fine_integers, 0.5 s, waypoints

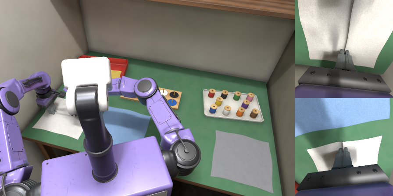R 520 77 813, 0 0 -100, -84 54 0, 4. L 618 227 813, 0 0 -100, -84 54 0, 4. Base. Camera -259 -22 1699, 67 -20 -71, -27 -96 2
52043,7709,81318,-14979,27570,1,389,61789,22680,81312,-15012,27548,4,425,0,0,0

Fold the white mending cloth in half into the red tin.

52140,7669,81757,-15079,27516,11,0,61934,22696,81642,-15000,27613,-53,0,-20,0,-1
